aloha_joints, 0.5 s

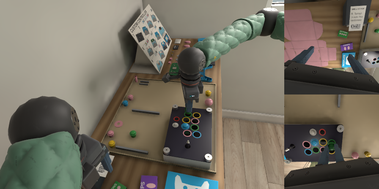R joints 87 37 -84 112 -91 94 45, 699 -65 898, 0 0 -100, 50 -87 0, 19. L joints 106 62 -93 105 100 -99 43, 742 394 1043, 0 0 -100, 0 -100 0, 110. Torso joints 547. Base. Camera 514 461 1447, 46 -61 -65, -84 -52 -11
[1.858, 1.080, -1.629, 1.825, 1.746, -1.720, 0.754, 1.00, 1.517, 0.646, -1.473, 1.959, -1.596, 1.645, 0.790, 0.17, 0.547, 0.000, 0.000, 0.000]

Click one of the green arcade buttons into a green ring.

[1.858, 1.080, -1.629, 1.825, 1.746, -1.720, 0.754, 1.00, 1.506, 0.645, -1.479, 1.958, -1.609, 1.637, 0.789, 0.00, 0.547, 0.000, 0.000, 0.000]
